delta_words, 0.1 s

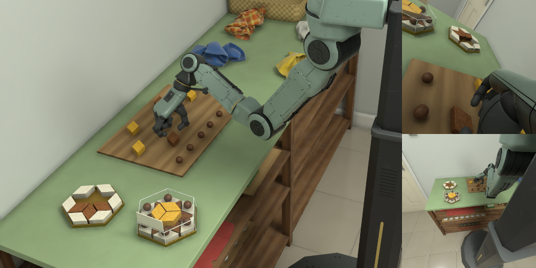R -198 1166 1646, 0 100 0, -85 0 -53, 26, tips 22 25 129, 22 87 131, 8 53 90, -13 48 80. Base. Camera 1996, -5 58 81, 100 8 0

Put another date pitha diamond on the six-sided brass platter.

R left 1 down 18 near 1 tipaway 0 close 1t500500500i500500500m500500500r500500499 B500500500
